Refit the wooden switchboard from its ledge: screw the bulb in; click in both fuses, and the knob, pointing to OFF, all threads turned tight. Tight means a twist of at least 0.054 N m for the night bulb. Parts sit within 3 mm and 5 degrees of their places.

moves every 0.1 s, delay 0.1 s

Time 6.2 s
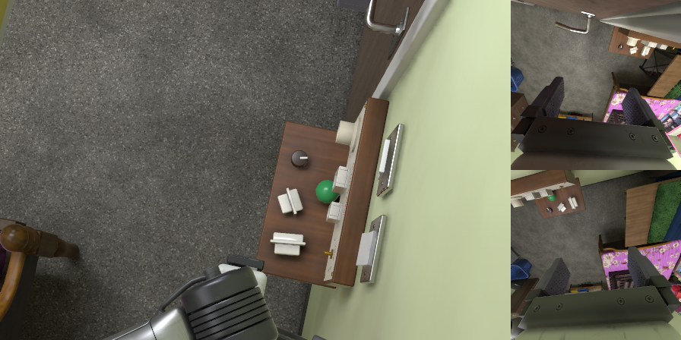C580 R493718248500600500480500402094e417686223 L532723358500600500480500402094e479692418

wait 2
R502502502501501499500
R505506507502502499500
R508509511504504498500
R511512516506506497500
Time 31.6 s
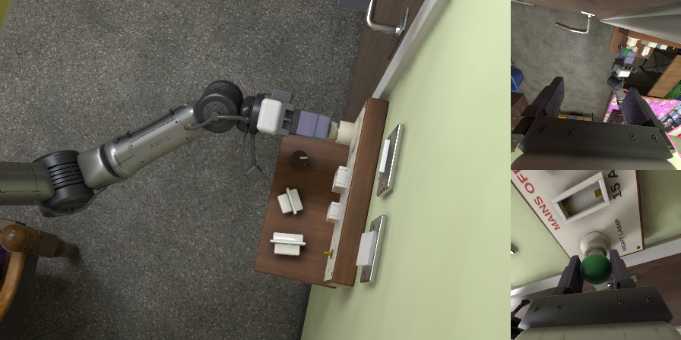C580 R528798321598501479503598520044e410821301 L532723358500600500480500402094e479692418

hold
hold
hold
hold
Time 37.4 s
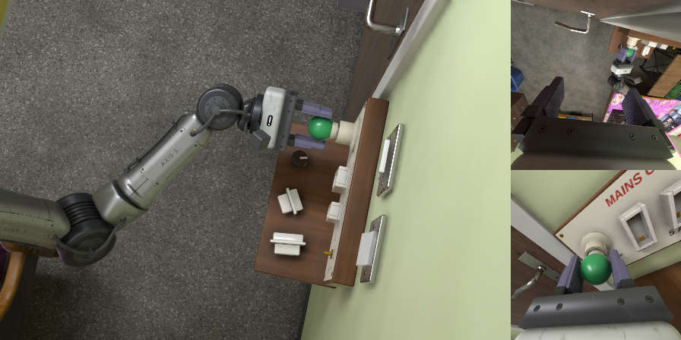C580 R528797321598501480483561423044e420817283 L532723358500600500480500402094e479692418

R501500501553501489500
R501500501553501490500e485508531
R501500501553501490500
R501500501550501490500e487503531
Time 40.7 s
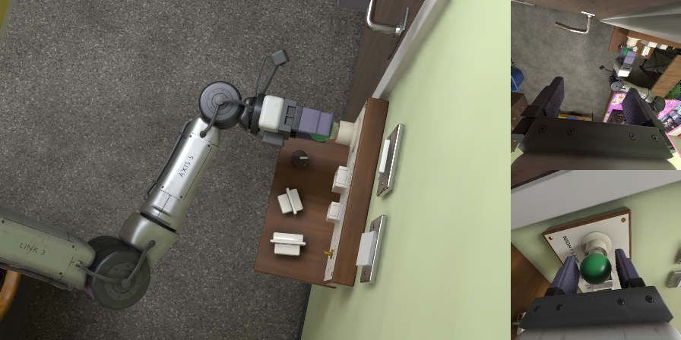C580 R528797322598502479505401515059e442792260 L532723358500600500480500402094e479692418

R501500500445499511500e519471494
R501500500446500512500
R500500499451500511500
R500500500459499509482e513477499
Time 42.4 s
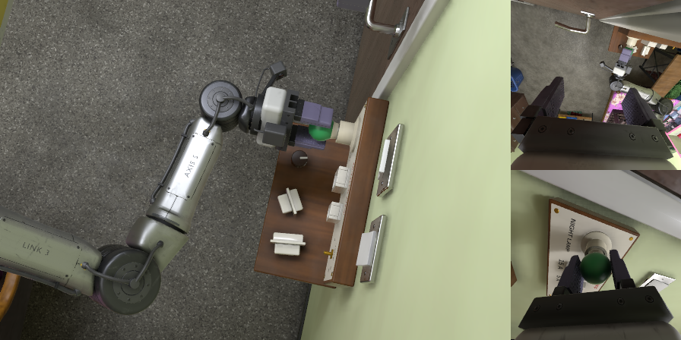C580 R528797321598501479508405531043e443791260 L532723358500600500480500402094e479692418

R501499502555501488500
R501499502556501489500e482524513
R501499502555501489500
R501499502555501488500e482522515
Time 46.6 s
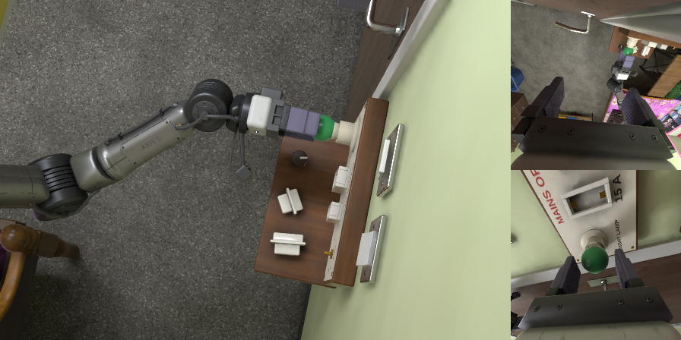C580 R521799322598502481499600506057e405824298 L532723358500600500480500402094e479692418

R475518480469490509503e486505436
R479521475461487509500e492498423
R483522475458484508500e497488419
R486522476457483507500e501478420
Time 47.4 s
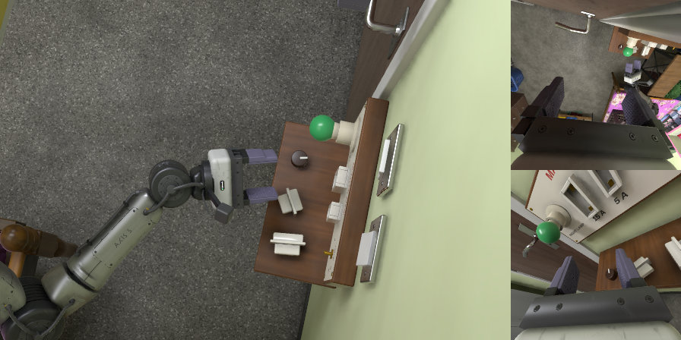C580 R505817302597517517508540409060e402809237 L532723358500600500480500402094e479692418

R492529474464481497500
R497526482475486498500
R502521492486492499500
R505515499494496499500
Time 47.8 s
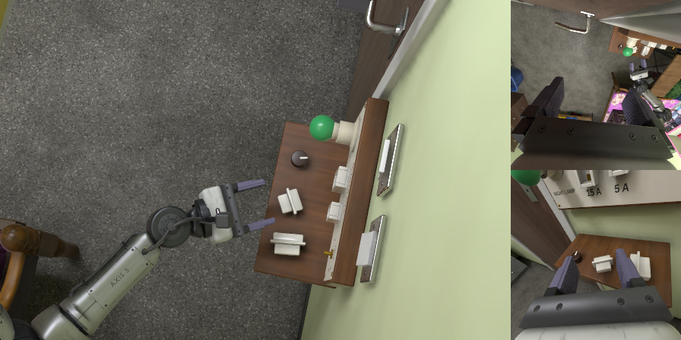C580 R504828294593523529529501404060e402800227 L532723358500600500480500402094e479692418

R505510501
R503505501
hold
R500500500
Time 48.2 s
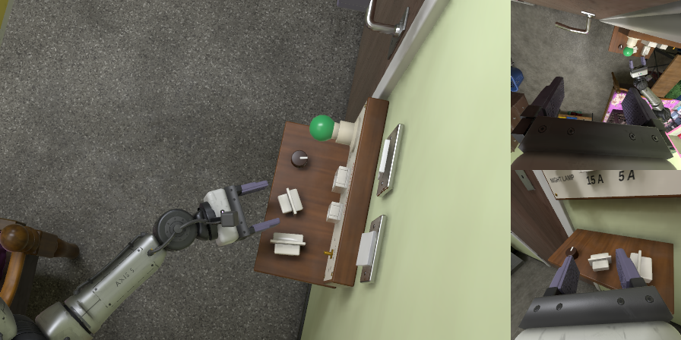C580 R505831294593523530531500405060e402802228 L532723358500600500480500402094e479692418

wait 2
R505505501
R510511501
R512515503499500499500
R512517504
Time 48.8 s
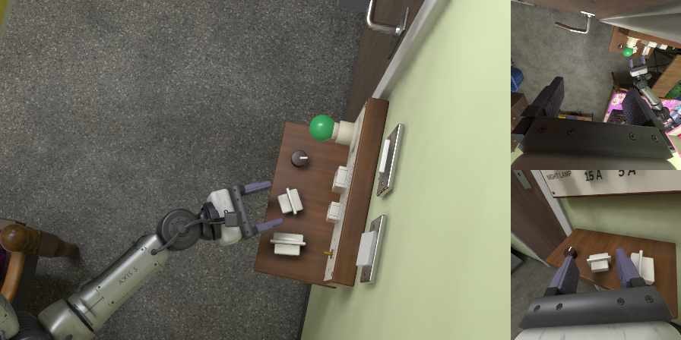C580 R508834295593523530531500405060e403804232 L532723358500600500480500402094e479692418

R511517503e505510515
R510514502500501500484e505508513
R507511502e503506510
R504508502
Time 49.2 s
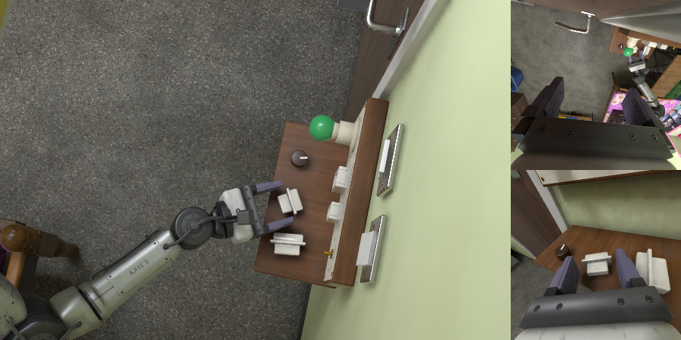C580 R513841296593522529530499405060e405808238 L532723358500600500480500402094e479692418

R502504500
hold
hold
R500500500500500500478
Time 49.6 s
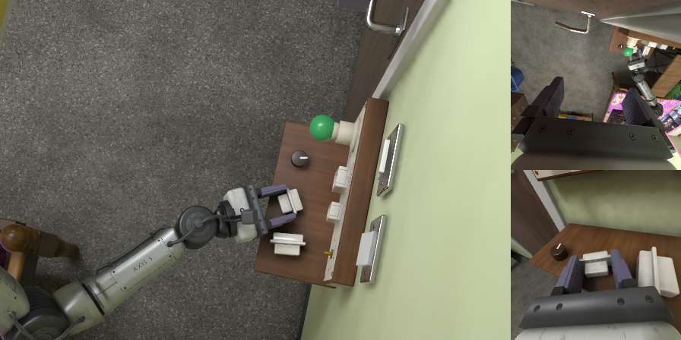C580 R513843296593522529530499405044e405809239 L532723358500600500480500402094e479692418

hold
hold
hold
hold
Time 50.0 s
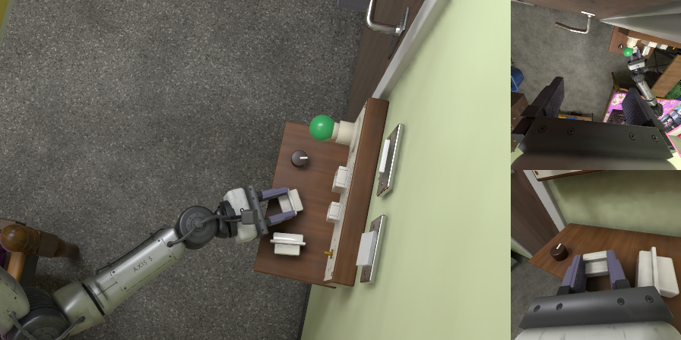C580 R513843296593522529530499405035e405809239 L532723358500600500480500402094e479692418

hold
R499492501
R498483501504501501500
R498470498517506502500
R497460496531512503500
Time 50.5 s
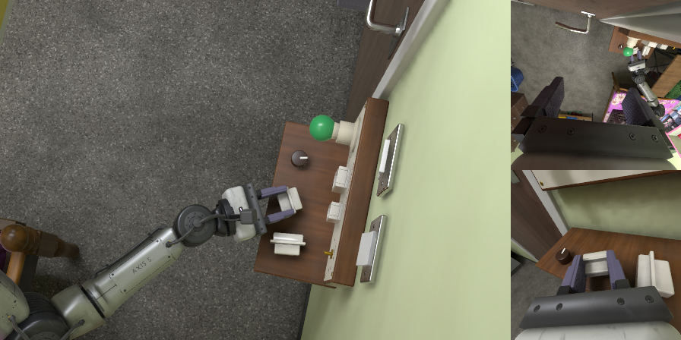C580 R513835296594521528526511404034e405807237 L532723358500600500480500402094e479692418

R497458494541516504500e484512507
R499461493546517504500e483517517
R502463492549516502500e482523527
R503464491550515500500e483525535
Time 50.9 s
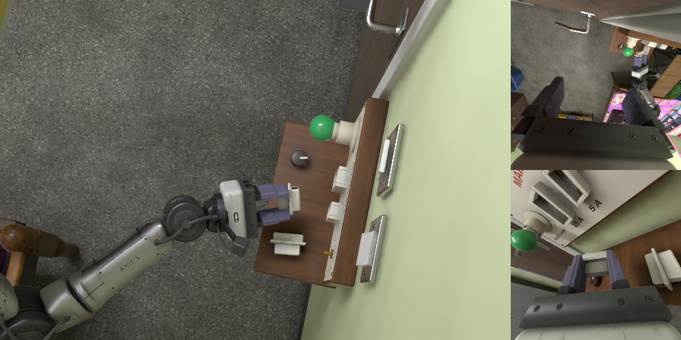C580 R512818293598512515502571429034e397814243 L532723358500600500480500402094e479692418

R504463489549514498500e487524539
R506463488546512496500e494520541
R511471490535509496500e502513534
R514481492523505497500
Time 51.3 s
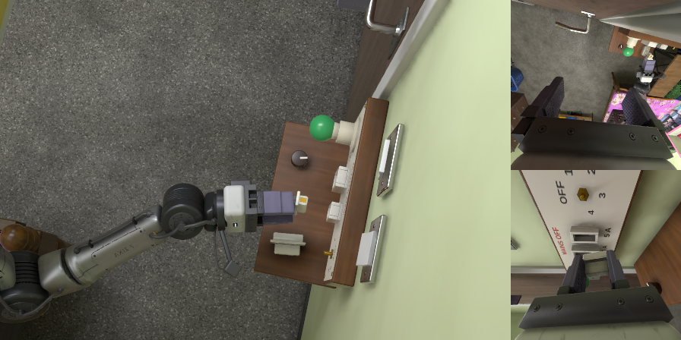C580 R515803288600502502498599489034e395822259 L532723358500600500480500402094e479692418

R514490494512503499500
R512497496504501500500
R507499499
hold
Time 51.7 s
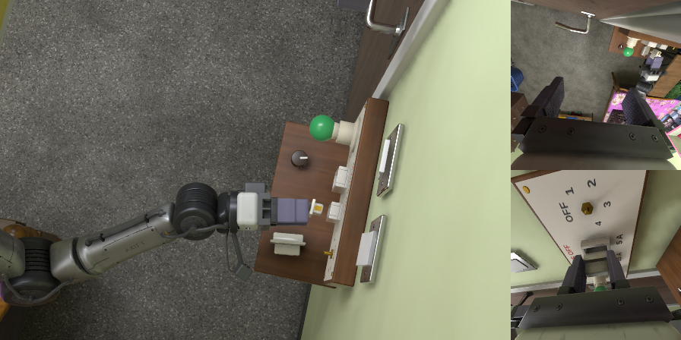C580 R520800286600501500499600500034e399822262 L532723358500600500480500402094e479692418

hold
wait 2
R502501500500498499500
R504501499500497499500
R504500499
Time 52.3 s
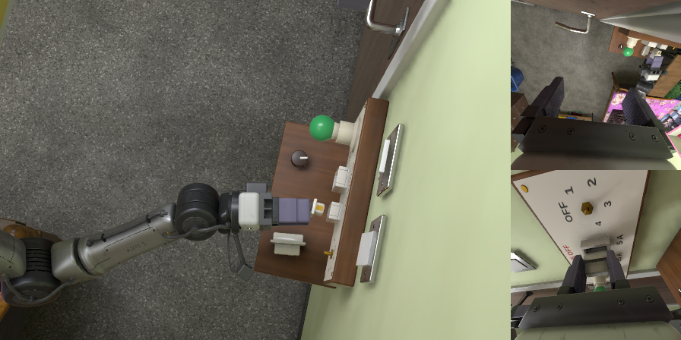C580 R521801287600500502500600500034e400822261 L532723358500600500480500402094e479692418

R504500499
R504501500
R505500500
R506499499
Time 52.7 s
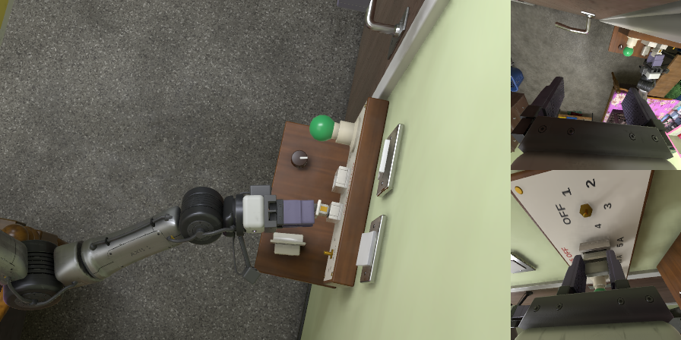C580 R522801286600500503500600500034e401821261 L532723358500600500480500402094e479692418

R506500498
R505500499
hold
hold
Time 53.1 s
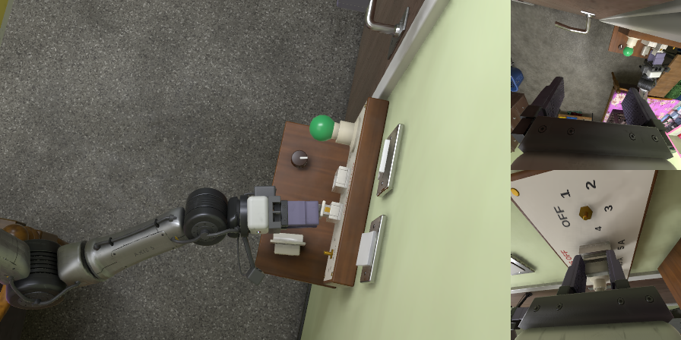C580 R524801286600500503500600500034e402821261 L532723358500600500480500402094e479692418

hold
R505500499
R508500499
R509500498
R508500499
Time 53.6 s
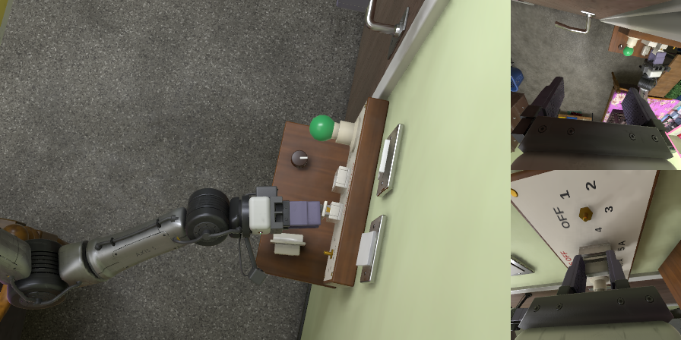C580 R525801286600500503500600500034e403820261 L532723358500600500480500402094e479692418

R511500498
R513500498
R513500497
R514500497
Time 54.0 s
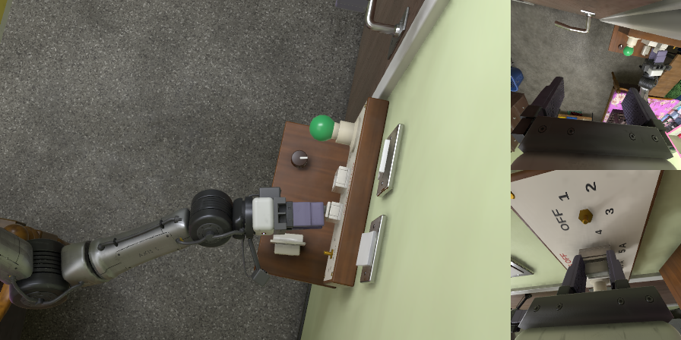C580 R526801285600500503500600500034e405820261 L531724358500600500480500402094e479692418

R516500497
R518500496
R520500496
R523500495
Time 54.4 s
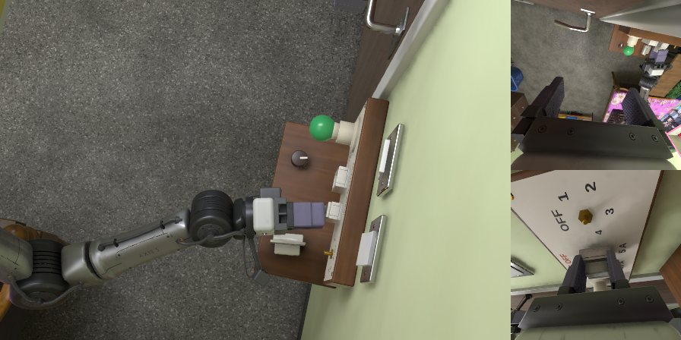C580 R526801285600500504500600500034e405819261 L531724358499600500480500402094e479692418

R525500495
R507497500500500500500
R506497499500501500500
R507497500
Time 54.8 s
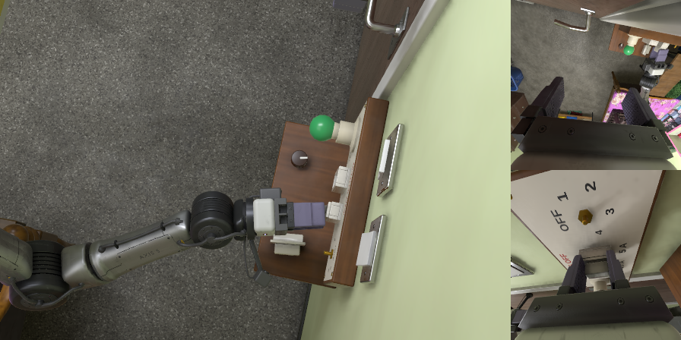C580 R526801285600500505500600500034e404820260 L532723358500600500480500402094e479692418

hold
hold
hold
R504497500
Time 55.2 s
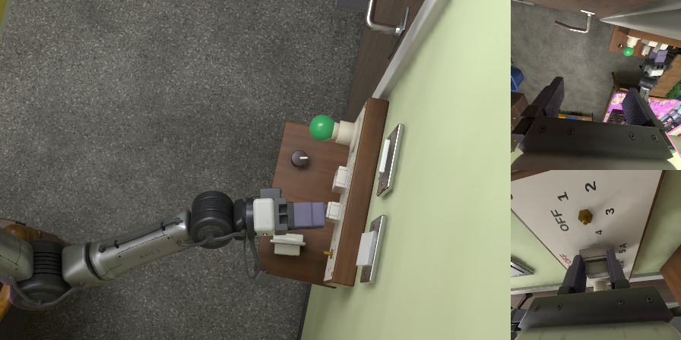C580 R526801286600500505500600500034e405820260 L532724358500600500480500402094e479692418

R501497501
hold
hold
R500500500500500500500
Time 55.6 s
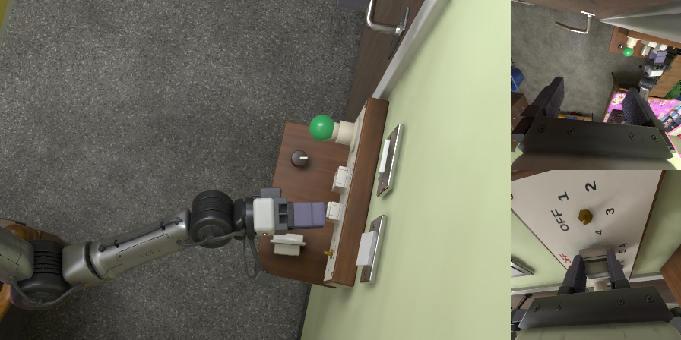C580 R526801286600500504500600500034e404820261 L532723358500600500480500402094e479692418

hold
hold
hold
R500500500500500500516
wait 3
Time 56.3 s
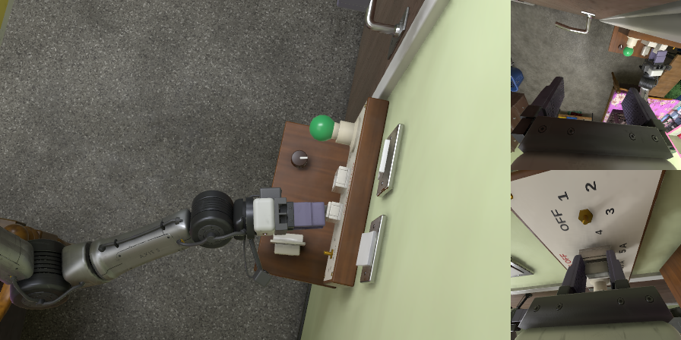C580 R526801286600500504500600500034e404820261 L532723358500600500480500402094e479692418

hold
hold
hold
hold
R493499501
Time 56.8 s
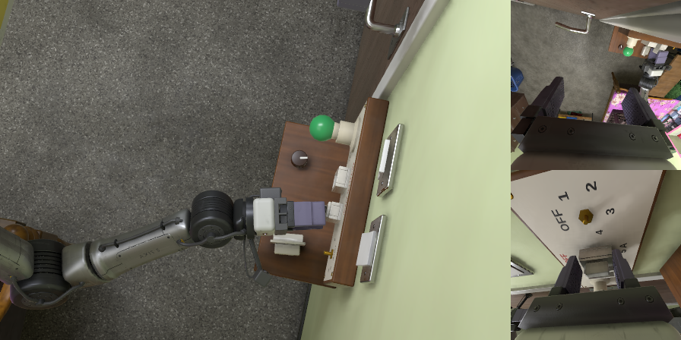C580 R526801285600500504500600500050e404820261 L532723358500600500480500402094e479692418

R486498501
R480501499496497500500
R478505496490492501500
R483510492481486502500
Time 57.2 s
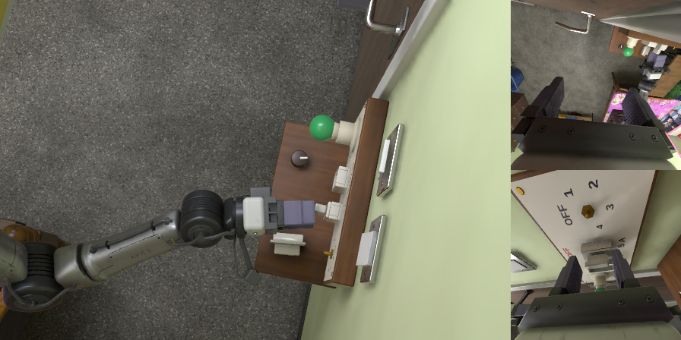C580 R520801286600500508500600495050e398819253 L532723358500600500480500402094e479692418

R489513488474481502521
R494514486471477500500
R497515487470474498500
R498515487471472496500
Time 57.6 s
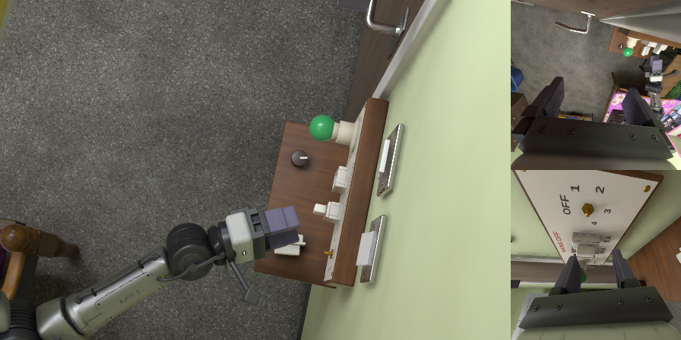C580 R515806281593509535506591459050e401798224 L532723358500600500480500402094e479692418

R498514486472472494500
R498513486473471491500
R498513487475470488500e522464489
R498513488477469486500e519480499
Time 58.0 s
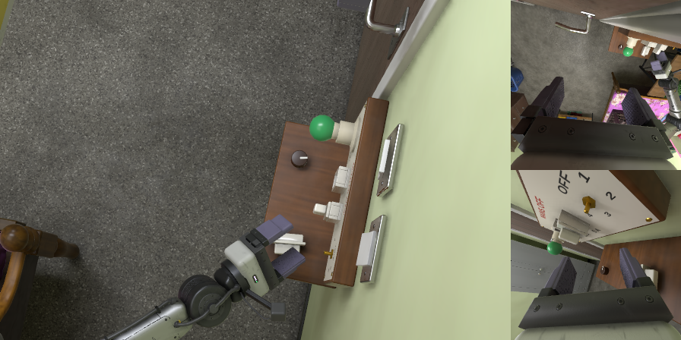C580 R514812276573520565540565435071e410776213 L532723358500600500480500402094e479692418

R497514489479468485500e521491506
R498514489481468484500e523498512
R498515488484468482500e526502517
R498516488488468481500
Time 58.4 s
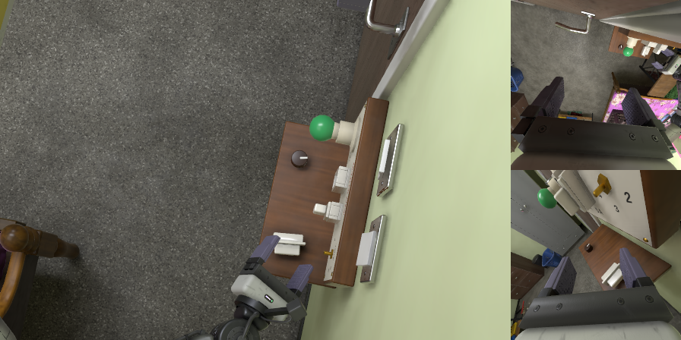C580 R513819270543530585580531449071e420775217 L532723358500600500480500402094e479692418

R498518489491469482500
R499519495494474485500
R500519500497480488500
R500516504499489494500
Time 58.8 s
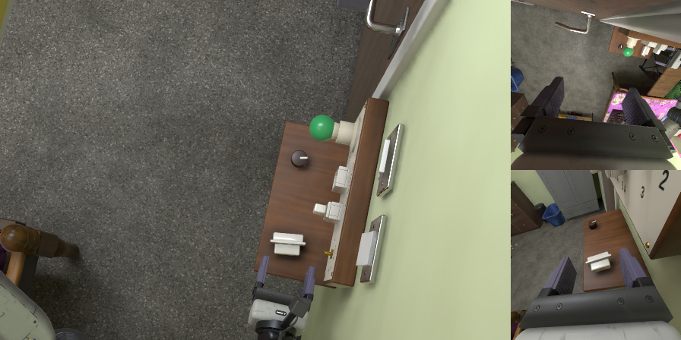C580 R512827266512534593599503486071e434778231 L532723358500600500480500402094e479692418

R500512506500496498500
R499507504
hold
hold
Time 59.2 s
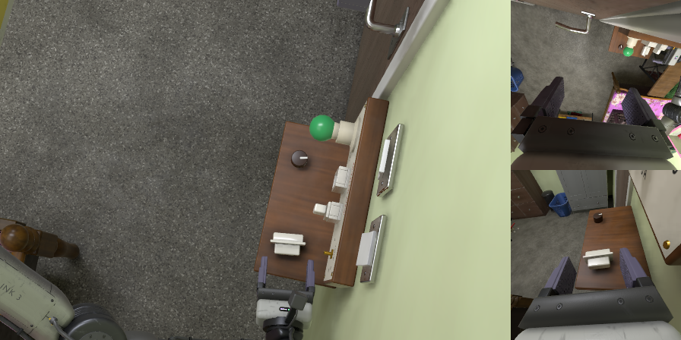C580 R512831268507533594600499493071e436780235 L532723358500600500480500402094e479692418

hold
hold
R501506503
R501512507500501501500
R501516512
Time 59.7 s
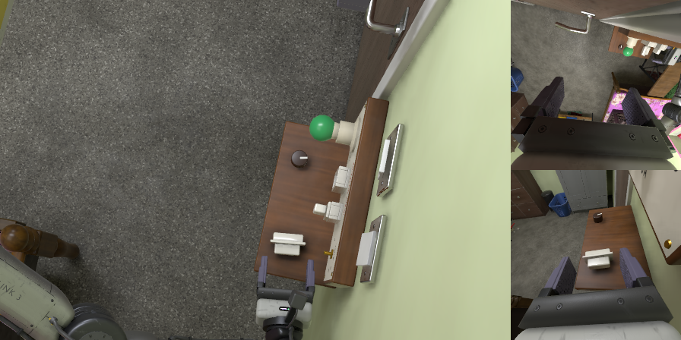C580 R512833269507534594600499493071e437781237 L532723358500600500480500402094e479692418

R501518513
R502517511
R501515509499500500484
R500511507
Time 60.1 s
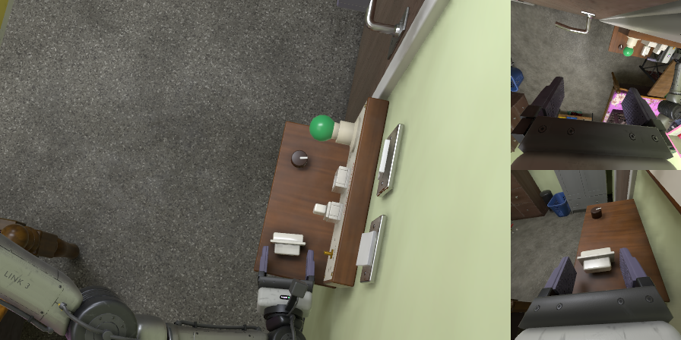C580 R513840274508534594600500492071e439785244 L532723358500600500480500402094e479692418

R500507505
hold
R501501501
R500501499500500500478
